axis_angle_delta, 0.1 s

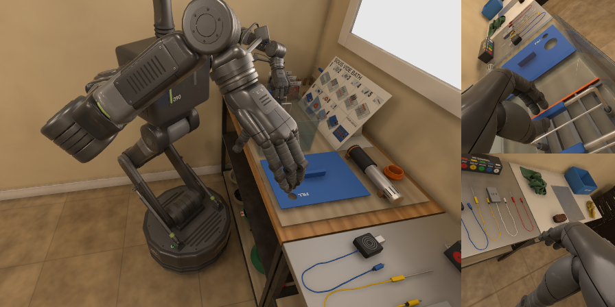R 568 -264 428, 0 0 -100, 100 0 0, 96, tips 15 -12 123, 21 106 124, 4 106 125, -13 107 122, -28 104 102. L 262 367 164, 8 -9 -99, -76 64 -11, 11, tips 15 -33 124, 24 -59 125, 6 -58 125, -10 -43 55, -22 -42 51. Base. Camera 707 -554 719, -45 60 -66, 78 62 4

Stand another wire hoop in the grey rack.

right position: 0.0 0.0 0.0; rotation: -0.74 -0.67 0.05 0.1
left position: -0.2 0.8 3.2; rotation: -0.02 0.00 1.00 2.5; gripper: 1.6; thumb: 0.0 0.3 0.0; index: 0.0 -0.4 0.0; middle: 0.0 -0.4 0.0; ring: 0.0 0.0 0.1; little: 0.1 0.0 0.1
base: 0.0 0.0 0.0
